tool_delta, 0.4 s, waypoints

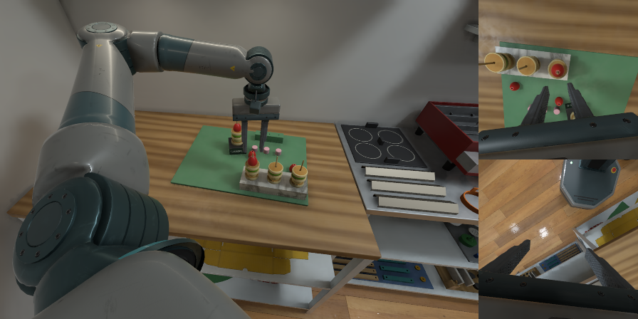R 464 342 20, 0 100 0, -68 0 73, 128. L 45 444 514, 0 100 0, -100 0 -5, 43. Base. Head 47 44. Camera 580, 0 70 72, 100 0 0

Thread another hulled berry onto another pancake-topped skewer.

R499501500 L410491578500500484500 B500500500 E500500
